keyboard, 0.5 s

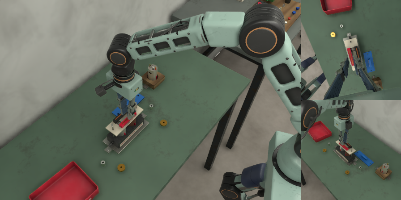R -74 829 599, 0 100 0, -77 0 63, 19. Base. Camera 1841, 0 79 62, 100 -1 0

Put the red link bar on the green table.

> d1 f28 w1
